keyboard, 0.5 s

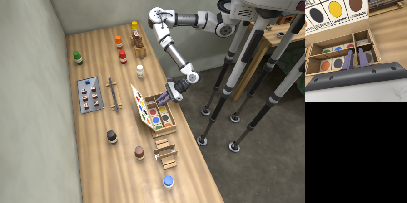R 35 905 622, -75 62 -23, -29 1 96, 18. Base. Camera 1755, 0 82 57, 100 0 0

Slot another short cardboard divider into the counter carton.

> d15 r43 s24 z10
